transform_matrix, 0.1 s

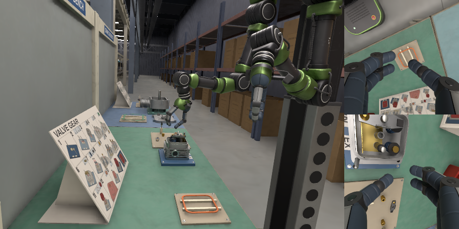R 531 -120 162, 40 9 -91, 88 23 41, 26, tips 0 -22 146, 12 21 147, -12 21 147. L 359 381 320, 0 0 -100, 50 87 0, 20, tips 0 19 145, 12 -18 146, -12 -18 147. Base. Camera 698 1004 437, -14 -97 -19, -99 13 6
right matrix: -0.241 0.882 0.405 0.531 0.970 0.226 0.085 -0.120 -0.016 0.413 -0.910 0.162; gripper: 0.026; thumb: 0.000 -0.022 0.146; index: 0.012 0.021 0.147; middle: -0.012 0.021 0.147
left matrix: -0.866 0.500 0.002 0.359 0.500 0.866 0.003 0.381 0.000 0.003 -1.000 0.320; gripper: 0.020; thumb: 0.000 0.019 0.145; index: 0.012 -0.018 0.146; middle: -0.012 -0.018 0.147
base: 0.000 0.000 0.000

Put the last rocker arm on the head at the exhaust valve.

right matrix: 0.229 0.898 0.376 0.539 0.962 -0.267 0.051 -0.151 0.146 0.351 -0.925 0.154
left matrix: -0.866 0.500 0.002 0.359 0.500 0.866 0.004 0.381 0.000 0.004 -1.000 0.320; thumb: 0.000 0.019 0.146
